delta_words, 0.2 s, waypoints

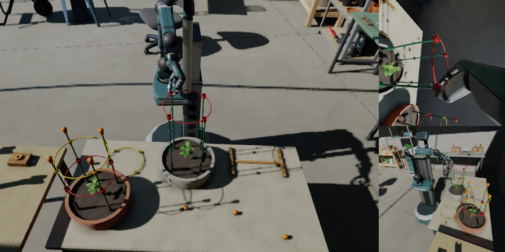R -67 776 984, -37 81 -46, 68 -11 -72, 7, tips 15 32 124, 15 63 125, 7 45 63. Base. Camera 1911, 1 71 70, 100 -2 0

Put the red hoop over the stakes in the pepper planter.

R left 1 down 2 away 1 tipaway 0 close 7t503511497i502488496m500500500 B500500500
